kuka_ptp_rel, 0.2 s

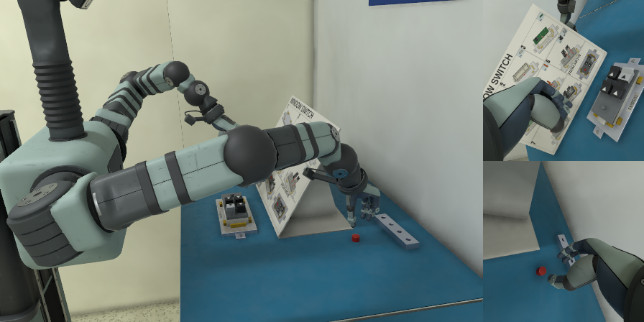R joints 108 8 63 62 42 -8 -55, 651 -4 58, 1 0 -100, 87 50 1, 34, tips 13 16 104, 20 62 105, 5 63 105, -8 34 56. L joints 154 74 56 135 70 -7 -46, 399 262 149, -1 -1 -100, -94 35 1, 0, tips 18 -37 68, 15 -40 104, 5 -37 62, -8 -34 55. Torso joints 664. Base. Camera 279 -763 517, 13 93 -35, 99 -16 -6

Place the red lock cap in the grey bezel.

R: PTP_REL {A1 -0.87, A2 0.31, A3 -0.19, A4 1.40, A5 -0.74, A6 1.58, A7 0.51}
R: GRIP(34.1)
